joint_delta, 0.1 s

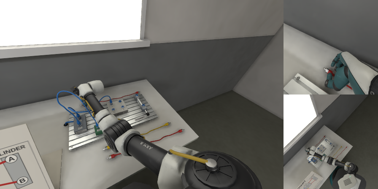R joints 58 -4 51 10 -63 16, 740 -127 14, 4 38 -93, 99 -12 0, 12, tips 17 27 106, 17 66 107, 7 43 74, -10 40 66, -22 39 60. Torso joints 259. Base. Head -41 36. Camera 114 -60 565, 55 -53 -65, -65 -76 7

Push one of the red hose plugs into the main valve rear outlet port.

R496501487506521494492t501508497i502492496m500500497r500501498l501501498 B500500500
